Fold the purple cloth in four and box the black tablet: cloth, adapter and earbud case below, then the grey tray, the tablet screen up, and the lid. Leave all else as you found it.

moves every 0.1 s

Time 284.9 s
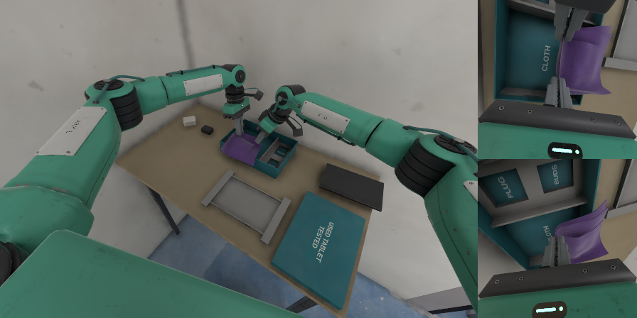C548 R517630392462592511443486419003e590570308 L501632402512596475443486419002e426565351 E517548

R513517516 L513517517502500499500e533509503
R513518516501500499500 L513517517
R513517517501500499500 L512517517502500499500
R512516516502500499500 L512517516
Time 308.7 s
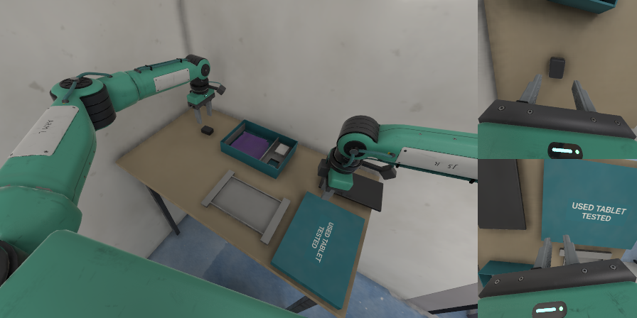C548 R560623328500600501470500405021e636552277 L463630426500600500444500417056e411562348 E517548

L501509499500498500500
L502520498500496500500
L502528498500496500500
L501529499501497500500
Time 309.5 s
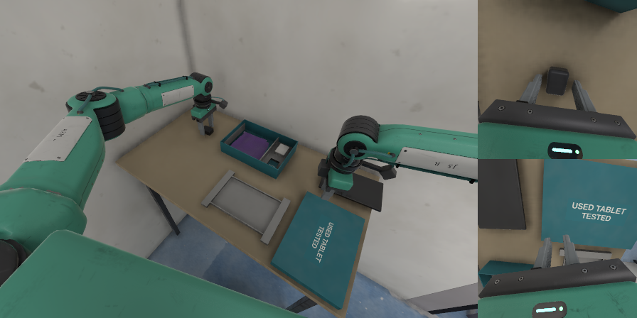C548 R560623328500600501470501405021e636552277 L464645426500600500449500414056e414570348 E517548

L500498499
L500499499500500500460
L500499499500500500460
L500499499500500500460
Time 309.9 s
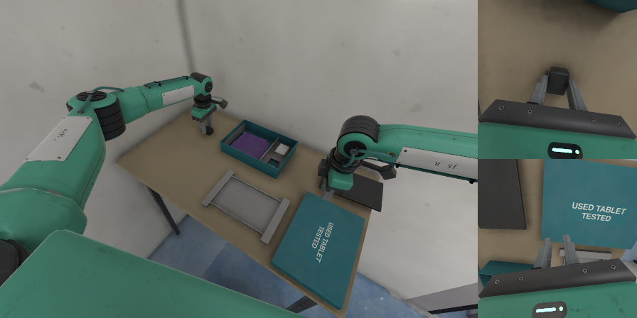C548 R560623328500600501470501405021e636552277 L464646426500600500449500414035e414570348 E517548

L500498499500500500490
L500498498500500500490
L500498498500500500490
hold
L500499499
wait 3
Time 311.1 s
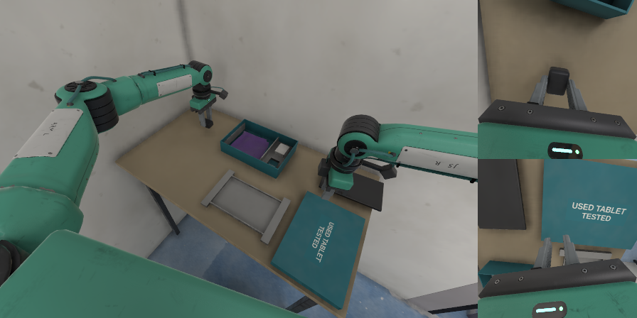C548 R560623328500600501470500405021e636552276 L465633425500600500450500414035e412565348 E517548

L520465483500488500500e501485502
L531483475500478500500e504493502
L539494470500473500500e507497502
L543498466499472500500e511500503
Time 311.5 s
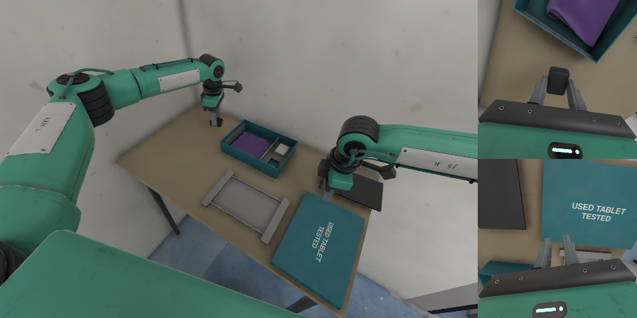C548 R560623328500600501470500405021e636552277 L478626414500600501480501402035e411560348 E517548

L545498465500471500500e515499504
L545499464500471500500
L545499465500471500500
L545500465500471500500
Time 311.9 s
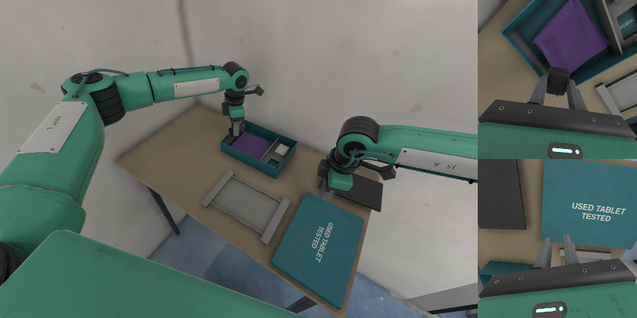C548 R560623328500600501470501405021e636552277 L498626399499600501523501403035e417560350 E517548

L545499465500471500500e526500505
L544499464499471499500e528501505
L544498465500471499500e529502504
L543499466500471500500e531503503
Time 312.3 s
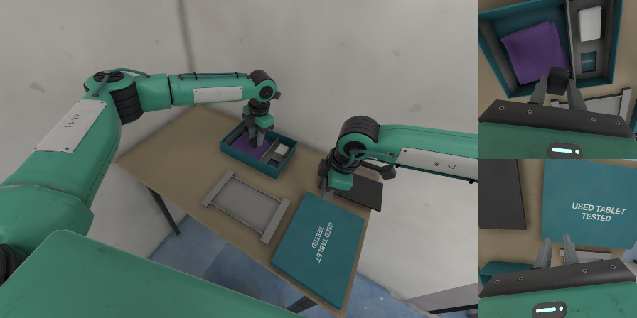C548 R560623328500600501470501405021e636552277 L517626384500600501561501421035e428560351 E517548

L538500470500473500500e529503502
L532502474500477500500e526504501
L522507482500485500500e519505500
L513510489500493499500
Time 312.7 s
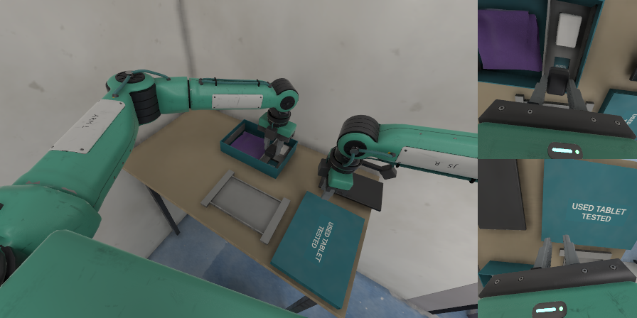C548 R559623328500600501470501405021e635551277 L529628375499600500581501441035e438561352 E517548

L505507495
hold
L499499499500500500500
hold
L499501499
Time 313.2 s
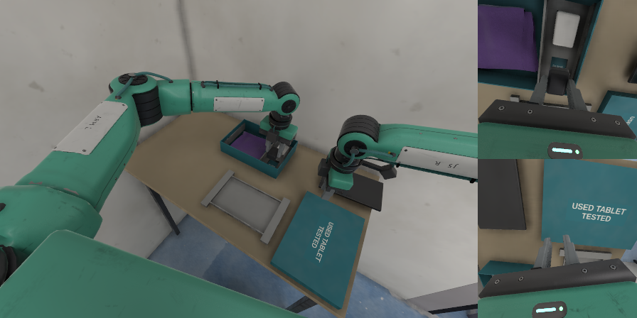C548 R559623328500600501470501405021e636551277 L530630374500600500582500442035e439562352 E517548

L500509500
L501518501
L501522500
L500523499
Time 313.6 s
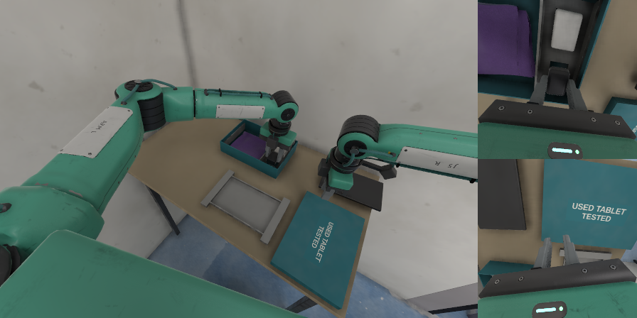C548 R560623328500600501470500405021e636551277 L530638374500600500582500442035e441566352 E517548

L499518499
L498511499
L499508499
L499507499
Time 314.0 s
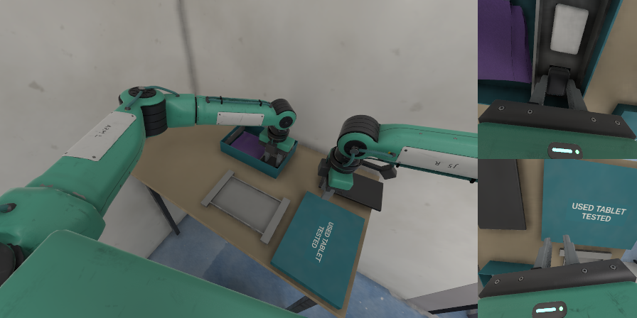C548 R560623328500600501470501405021e636551277 L530643374500600500582500442035e441569351 E517548

L500504500
hold
L499499499
hold
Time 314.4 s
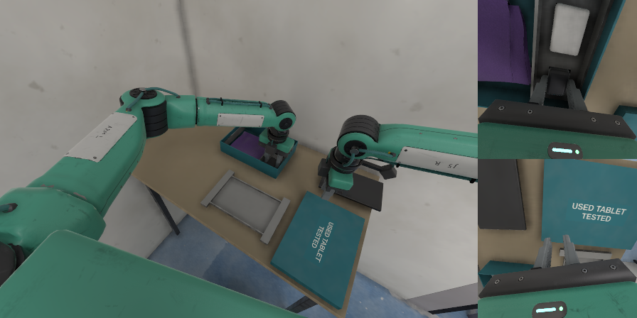C548 R559623328500600501470501405021e636551277 L530644374500600500582500442035e441570351 E517548

L499499499500500500510
L499499499500500500504
hold
hold
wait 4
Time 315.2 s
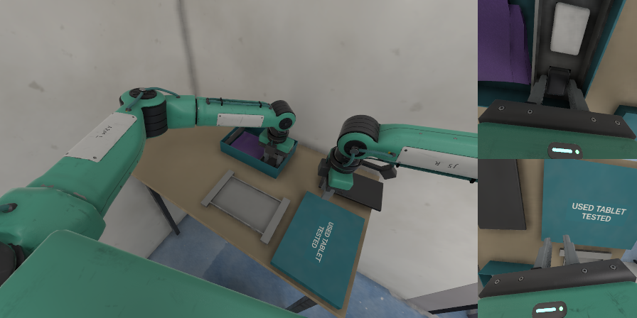C548 R560623328500600501470501405021e636551277 L530644374500600500582500442039e441570351 E517548

L500487499e502492501
L499475499500501500500e500484502
L495467495500504500500
L489467489500508500497
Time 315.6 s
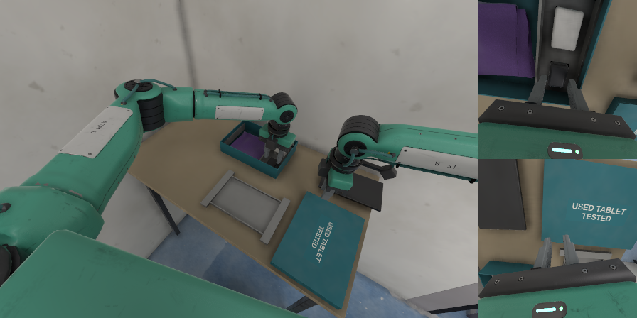C548 R559623328500600501470500405021e635551277 L529636373500600500580500440039e439565352 E517548

L480477481500517500500
L472490473499525500500
L467498468499530500500
L465499466499532500500e466496496
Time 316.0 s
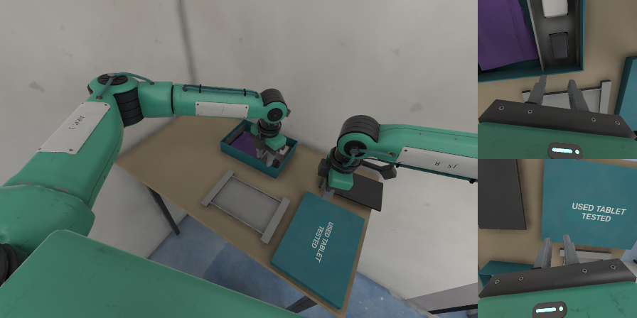C548 R560623328500600501470500405021e636551277 L519630363500600500556500417039e427562351 E517548

L464500465500533500500
L464500465500533500492
L464499465499533500500
L464500465499533501497
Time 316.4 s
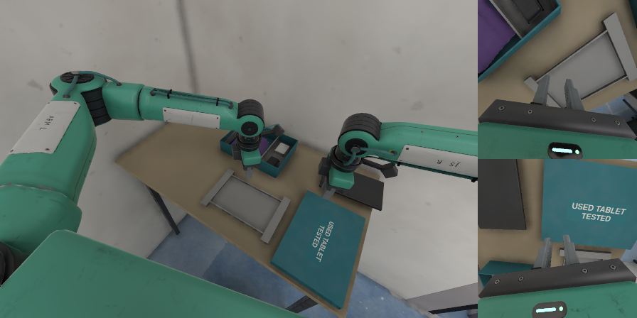C548 R560622328500600501470500405021e636551277 L503629349501600500510500400028e411559348 E517548

L464501465500533501500e468497489
L465501466500532500500e470494488
L468500469500529500500e472495488
L473500474500525501497
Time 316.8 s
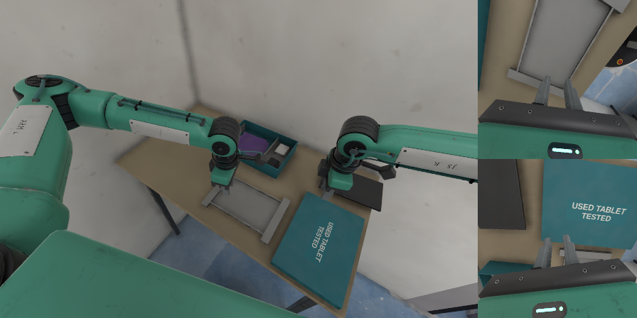C548 R560623328500600501470500405021e636552277 L489630335501600501464501407025e397558343 E517548

L480499481499518501500
L486500486499512500500
L493499492500506500500
L498499497
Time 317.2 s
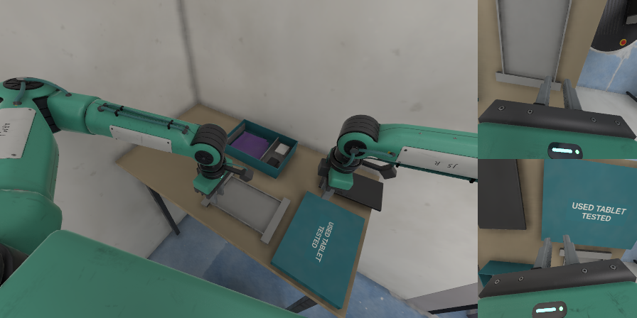C548 R560623328500600501470501405021e636551277 L482630329500600500446501416022e391558340 E517548

hold
hold
hold
hold
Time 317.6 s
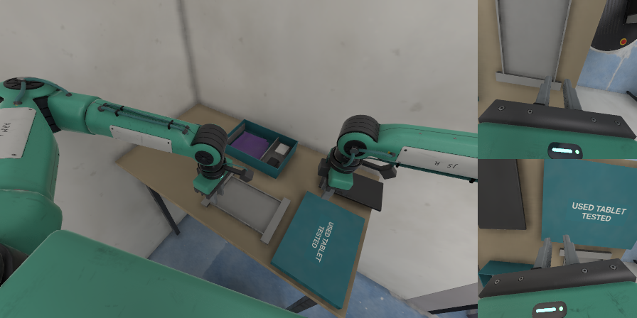C548 R560623328500600501470501405021e636551277 L482630329500600500446500416022e391558340 E517548

L500511499500501500500
L501524499
L501532499
L500533500
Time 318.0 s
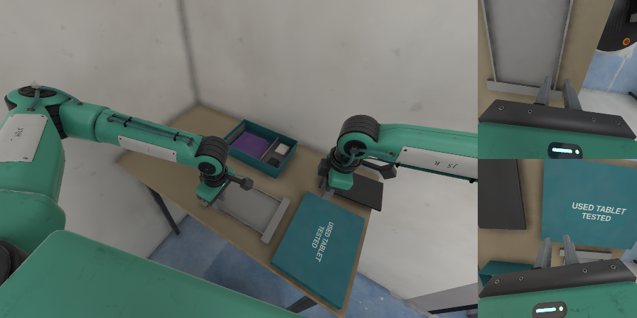C548 R560623328500600501470501405021e636551277 L482641329500600500445500417022e392563341 E517548

L499526499500500500500
L500515499
L500507499
L500502499500500500500
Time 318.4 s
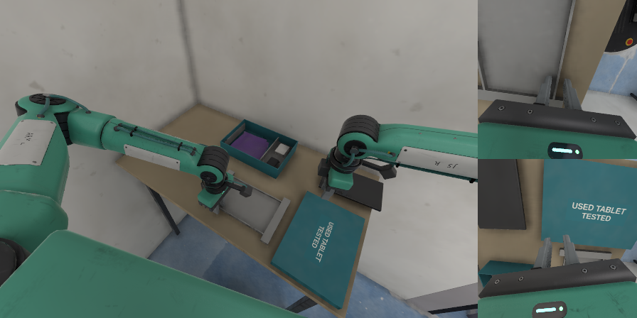C548 R560623328500600501470501405021e636551277 L482648330500600500445500417022e393568341 E517548

hold
L500499499500500500494
hold
L500499499500500500494
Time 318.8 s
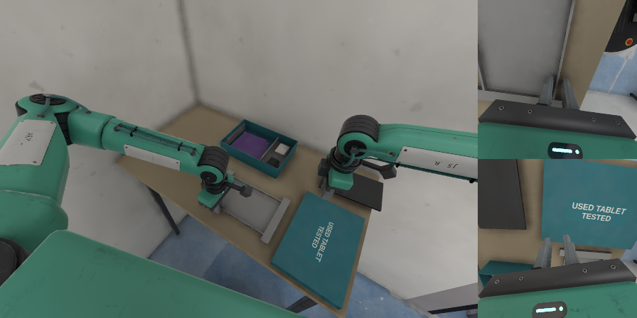C548 R560623328500600501470501405021e636551277 L482648329500600500445500417010e393568341 E517548

hold
L500499499500500500497
hold
L500499499500500500497
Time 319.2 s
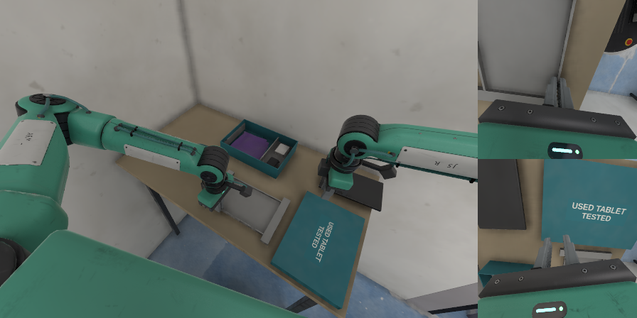C548 R560623328500600501470501405021e636551277 L482647329500600500445500417004e393568341 E517548

hold
hold
L500486499500500500504
L501472500e498484501
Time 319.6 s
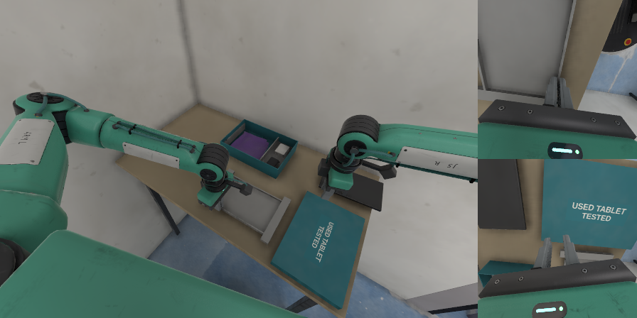C548 R560623328500600501470500405021e636552277 L482644329500600499445499417003e393567340 E517548

L501459503e497475501
L503454509
L506464525501500499500
L510480542
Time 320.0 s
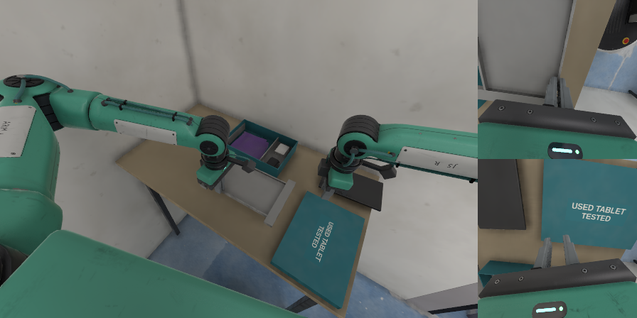C548 R560623328500600501470501405021e636552277 L484628338501600500445500417003e392557341 E517548

L512492551501501498500
L514498553
L513500552501501498500e516498508
L513499552502501498500
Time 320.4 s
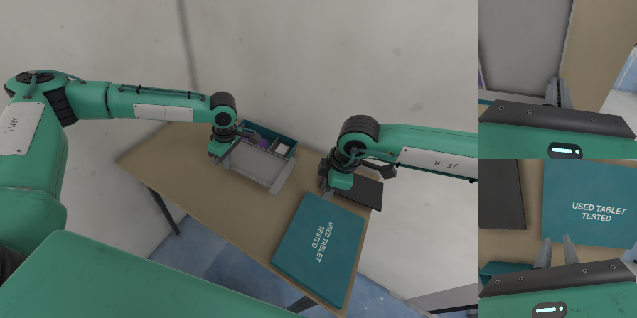C548 R560623328500600501470500405021e636551277 L490627360503600500444502417003e397556343 E517548

L513499553502500497500
L513500553
L513501552502501498500
L513502548502501498500e526505509
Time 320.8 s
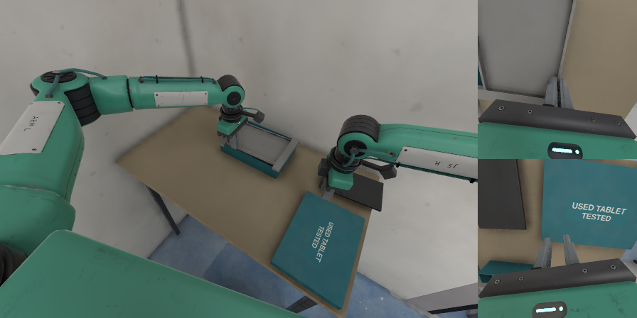C548 R560623328500600501470501405021e636551277 L496627383506600502443505418003e406558347 E517548

L509507535e522506507
L505512520e514505504
L502509508e508506502
L500502502e504504501
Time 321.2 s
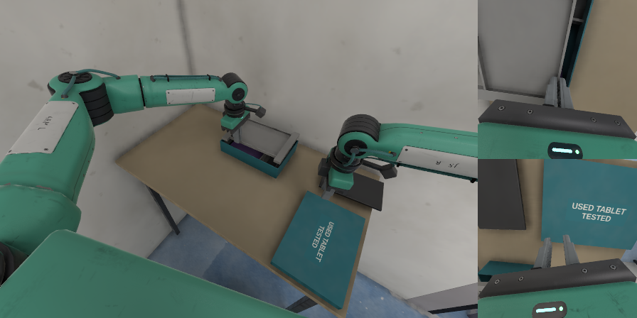C548 R560622328500600501470501405021e636552276 L498631391507600502443506418003e412560348 E517548

hold
hold
L500501498500501499500
L500504498500501498500
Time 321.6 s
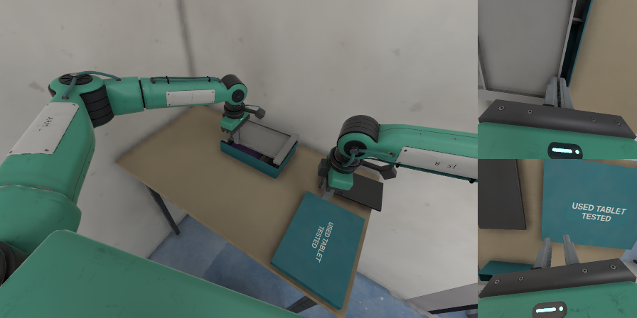C548 R560623328500600501470500405021e636551277 L498632391507600502442506418003e412560348 E517548

L500505499
L499504500
L498503500501500500500
L497502501
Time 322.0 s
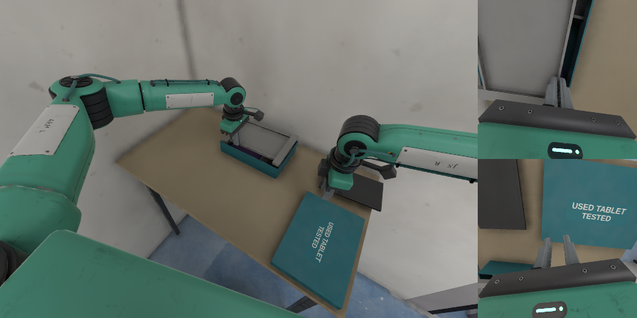C548 R560623328500600501470501405021e636551277 L497634392508600503442507419003e411561348 E517548

L498501500502500502500
L499501499502500503500
L498501496
L497501495500500501500
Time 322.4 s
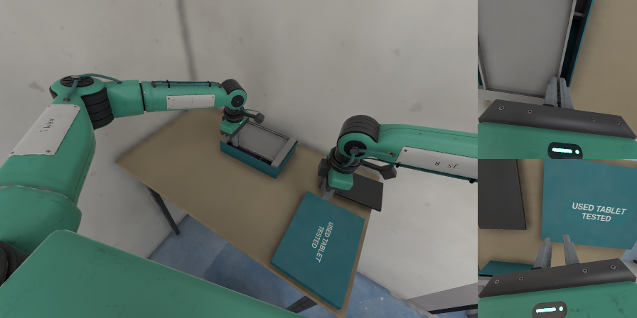C548 R560623328500600501470500405021e636551277 L497635391505600505442507419003e411561348 E517548

L498502496498500502500
L500503498495500504500
L501505499
L501505500
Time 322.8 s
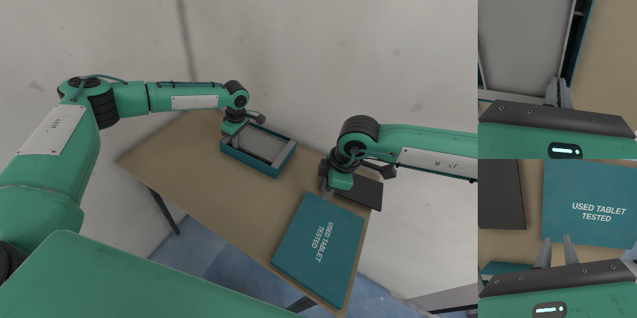C548 R560623328500600501470500405021e636551277 L496637391501600500442501418003e414562349 E517548

L500504499
hold
L500500499
hold
hold
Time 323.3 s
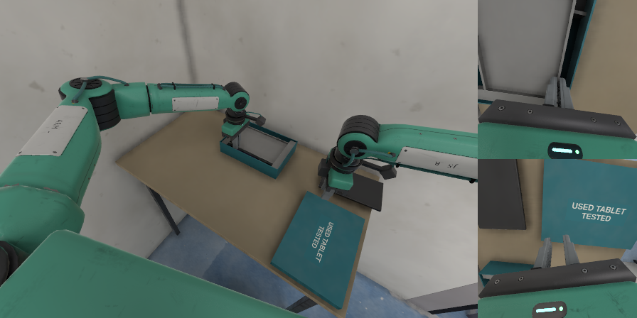C548 R560623328500600501470501405021e636551277 L497638391501600500442501418003e414563349 E517548

L500499499500500500510
hold
hold
hold
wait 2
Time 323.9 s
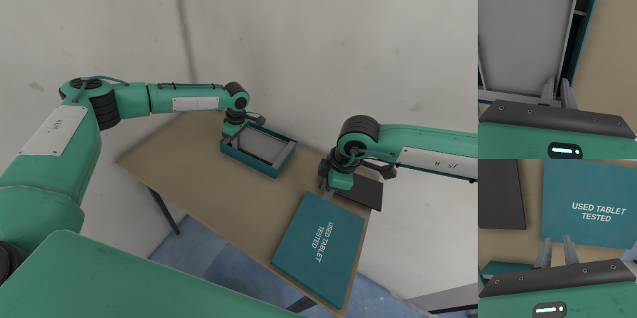C548 R560623328500600501470501405021e636551277 L497638391501600500442501418013e414563349 E517548

R506500500501496500503 L501488498
R513501502501490500506 L505478497500499500503e505490502
R522501503502484501500 L516478493499492500500e511489503
R529502505502479501505 L527485488498483500507e522495505
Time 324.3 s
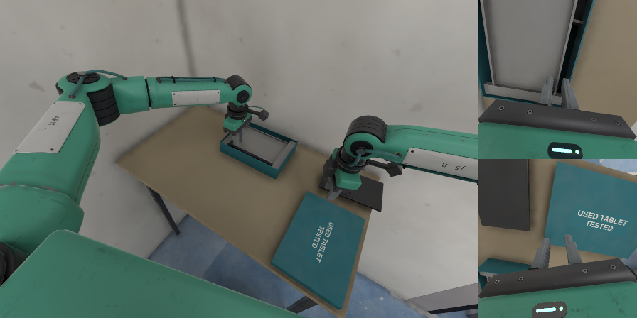C548 R565623329499600502483502401027e639552273 L500631390501600500446501416016e416559349 E517548

R536503507503474501500 L538492484497476500500e531501506
R540503508504471502505 L546497481497472499505e539502507
R542505507503469502500 L550501479497471499500
R542503508504468501504 L551498479497471499505
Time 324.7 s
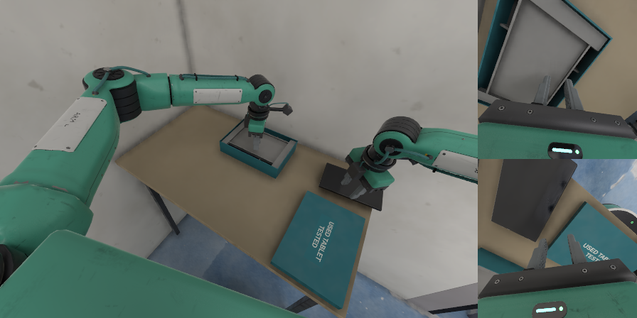C548 R581624333495600506525507403037e646553262 L518629382503600496483497402026e430559352 E517548

R542502509504468501500 L550498479497470500500
R541503508504468501505e509501480 L549499479497470500505e542504499
R541503508504469501500 L549499480497470499500e544503498
R539503507503470501503 L549499480497470499505e544503496
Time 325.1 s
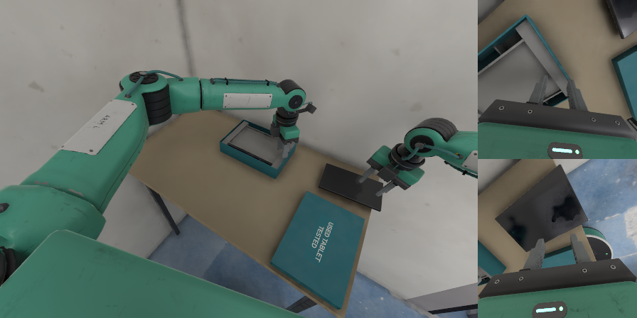C548 R600627337490599508565513426046e650555252 L540630373506600493527492404036e447561352 E517548

R530504505503473501500 L549500480497470499500e544505494
R522503504503478500500 L549499481497470499505e544505492
R515504503502486500500 L549499480497470499500e543505489
R511506502500494500500 L547499480498471499503e542506487
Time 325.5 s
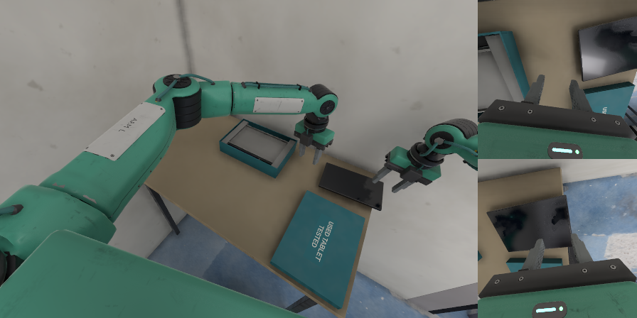C548 R610628339486599508585516451049e651556249 L562629365510599492566487426046e466562348 E517548

R506505501 L540499483498474499500e536505487
L531501487498478499500e530503489
L521504492499486499500
L513506494500494499500
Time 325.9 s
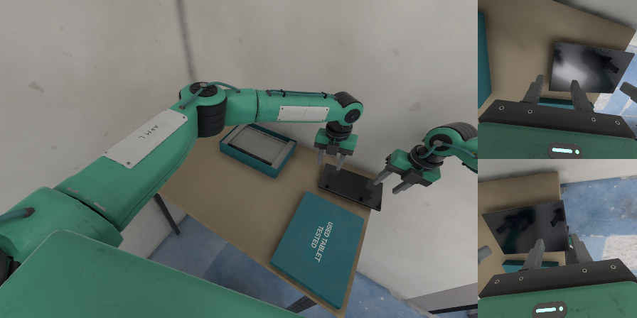C548 R612630339486599507586516452049e651557249 L576631359513599492585485450049e478563344 E517548

L506503497500498499500
hold
hold
hold
hold
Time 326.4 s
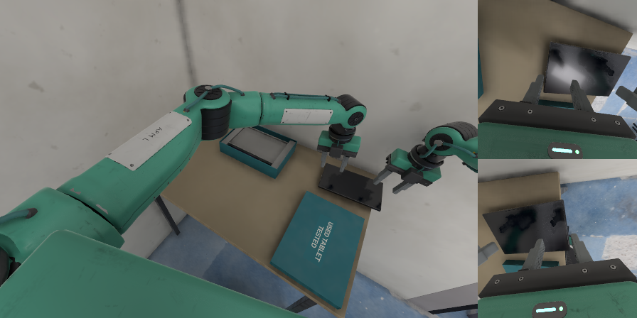C548 R612630339486599507586516451049e651557249 L578632358514599492586484452049e480564343 E517548

hold
R497498499 L498499500
hold
L498499499
L498499499
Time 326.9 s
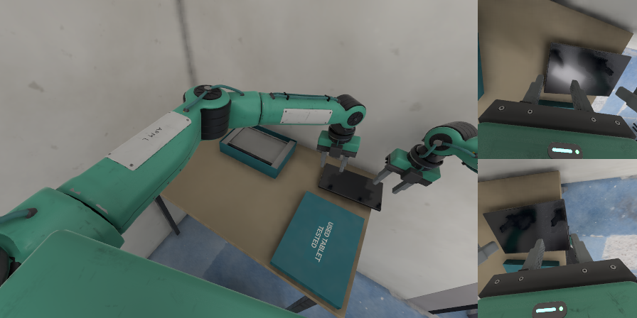C548 R612630339486599507586516451049e651557249 L578632358514599492586484452049e479564343 E517548

hold
R499501500 L499501499
R499510501 L499510499
R499519502 L500519499
R499524501 L500524499
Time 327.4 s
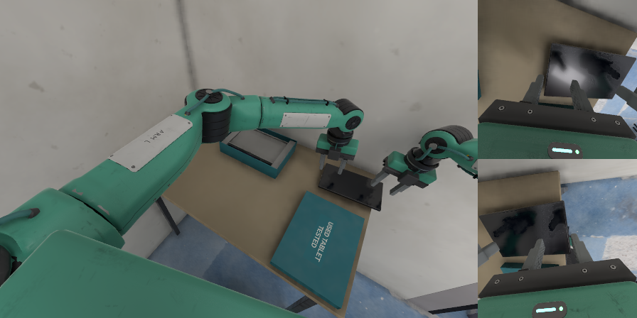C548 R612634340486599508586516451049e651559250 L578636359514599492586484452049e480567342 E517548

R498524501 L501522498
R496515502 L502514496
R493505502 L504504496
R492499502 L505500495
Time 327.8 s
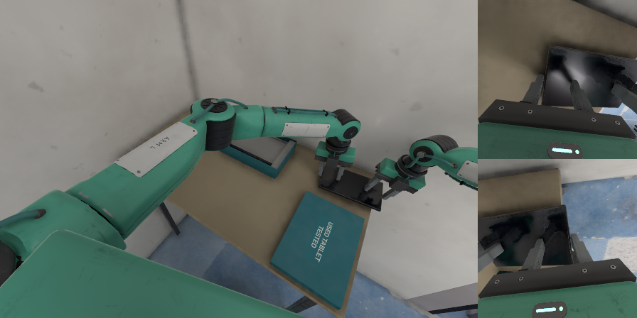C548 R611642341486599507586516451050e649562252 L579643357513599492586485452050e482571341 E517548

R492499502 L505499496
R492499502501499500500
L504499495
R493498502
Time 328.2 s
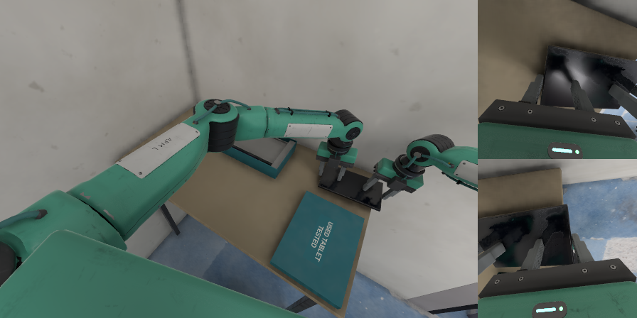C548 R610642341488599507586514451052e649562253 L580643358512599493587486452052e483571340 E517548

hold
R493497502 L504497495
R493489502 L504489495
R493478503 L503478495e502489502
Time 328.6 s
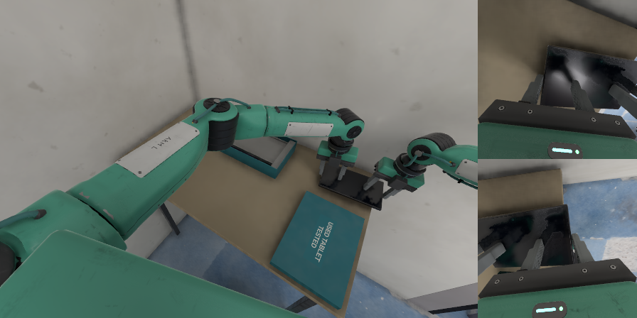C548 R610640341488599507586514451052e649561253 L580641357512599493587487452052e483570340 E517548

R490466504 L500467497e497483504
R484461506 L495461500e492481506
R473467513501501502500 L484467507499501498500
R462478519 L473478514498502498500
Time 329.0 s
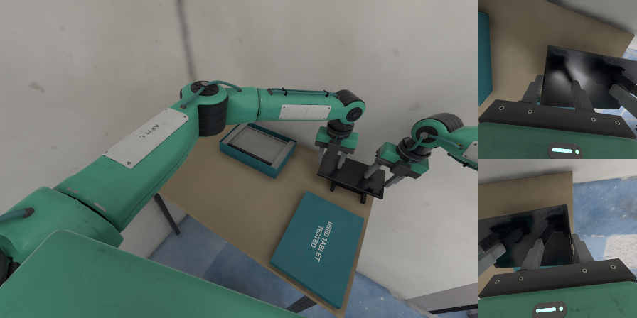C548 R604627345488599507586514450052e648557255 L574628361511599494586487451052e478562344 E517548

R454488524501501502500e483497534 L466488519
R452494525e480498536 L464494520499502497500
R452496525502501502500e478500536 L464497519
R452496524502501502500 L464497518499502498500
